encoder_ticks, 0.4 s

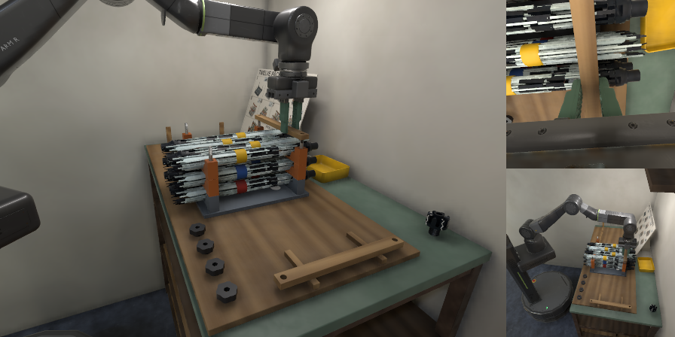R joints 45 66 28 0 85 -91, 526 -566 177, 0 0 -100, 71 -70 0, 21. Torso joints 443. Base. Camera -151 -734 343, 87 34 -37, 37 -93 1
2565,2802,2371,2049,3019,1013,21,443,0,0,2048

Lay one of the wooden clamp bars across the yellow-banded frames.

2565,2802,2380,2050,3009,1013,0,443,0,0,2048
